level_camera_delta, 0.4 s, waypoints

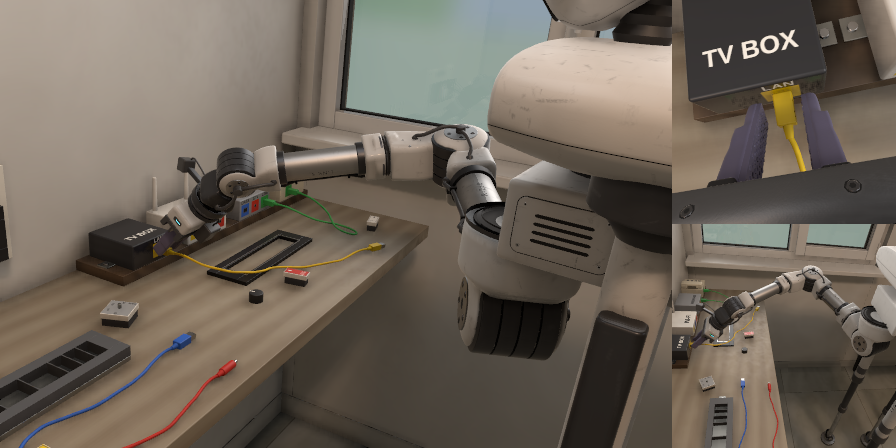R -270 462 1067, -59 74 31, 46 -1 89, 28. Base. Camera 519, 3 35 94, 100 -8 0

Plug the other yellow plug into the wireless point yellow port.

R540459504500516502500
